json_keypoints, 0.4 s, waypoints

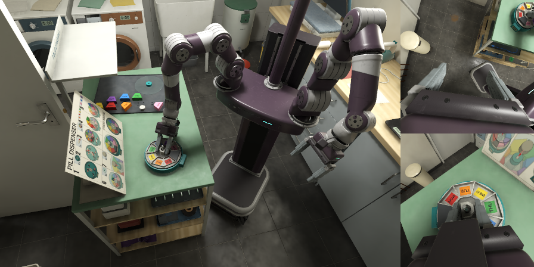R 448 -295 65, 69 20 -69, 27 -96 0, 36. L 350 259 308, 33 -28 -90, -64 -77 1, 94. Base. Camera 912 165 1009, -54 -30 -79, -54 84 4
{"right": {"points": [364.8, -318.9, 148.3, 440.1, -268.1, 65.0, 455.6, -322.3, 65.0]}, "left": {"points": [310.8, 293.1, 415.8, 313.9, 215.1, 308.4, 386.5, 303.0, 307.1]}, "base": [0.0, 0.0, 0.000]}

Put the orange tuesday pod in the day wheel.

{"right": {"points": [364.5, -318.7, 168.3, 440.0, -268.0, 85.1, 455.4, -322.3, 85.2]}, "left": {"points": [310.8, 293.5, 415.7, 314.1, 215.4, 308.2, 386.6, 303.3, 307.0]}, "base": [0.4, 0.3, 0.000]}
